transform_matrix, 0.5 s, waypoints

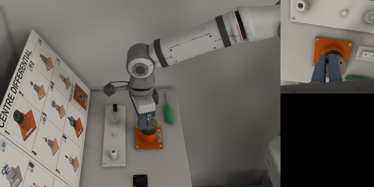R 601 -19 78, 0 0 -100, 26 -97 0, 5. Base. Camera 595 675 794, 1 -76 -65, -100 0 -2
matrix: 0.965 0.261 0.004 0.601 0.261 -0.965 0.003 -0.019 0.004 -0.002 -1.000 0.078; gripper: 0.005
base: 0.000 0.000 0.000

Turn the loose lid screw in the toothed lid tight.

matrix: 0.979 0.205 0.004 0.602 0.205 -0.979 0.002 -0.021 0.005 -0.001 -1.000 0.078; gripper: 0.020
